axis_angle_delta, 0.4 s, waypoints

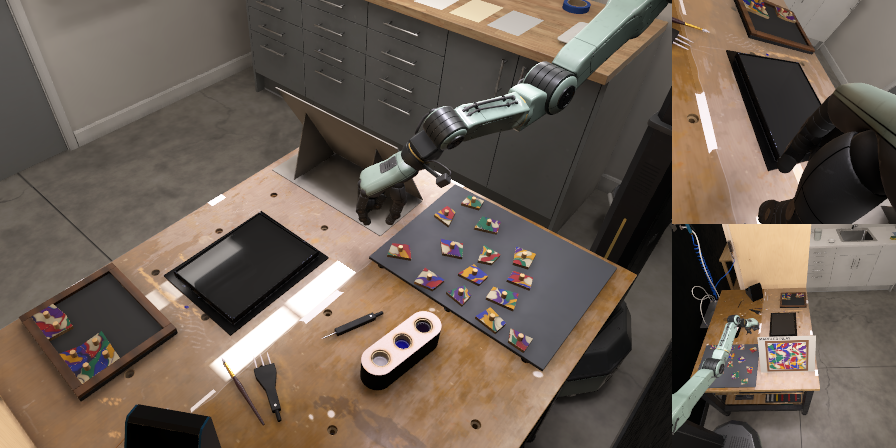R 177 815 175, 0 0 -100, 62 79 0, 17, tips 19 30 149, 20 82 150, 8 52 89, -13 48 80. Base. Camera -456 1467 1027, 55 -46 -69, -64 -77 0

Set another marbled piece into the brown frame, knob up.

position: 0.0 0.1 0.0; rotation: -0.04 0.99 0.11 0.1; gripper: 1.8; thumb: 0.0 0.0 0.0; index: 0.0 0.0 0.0; middle: 0.0 0.0 0.0; ring: 0.0 0.0 -0.1
base: -1.8 0.0 0.0
